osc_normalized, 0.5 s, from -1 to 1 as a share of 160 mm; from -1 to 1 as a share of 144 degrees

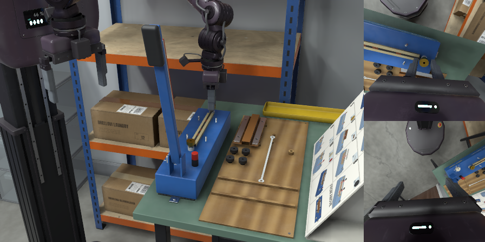R 267 -32 325, 0 0 -100, 0 100 0, 110. L 201 460 96, 0 0 -100, -61 79 0, 33. Base. Camera 1037 -449 676, -65 60 -46, 69 72 -3

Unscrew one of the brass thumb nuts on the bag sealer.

[0.000, 0.000, 0.000, 0.000, 0.000, 0.000, -1.00, 0.001, -0.001, 0.001, -0.001, -0.001, -0.446, 0.39, 0.000, 0.000, 0.000]
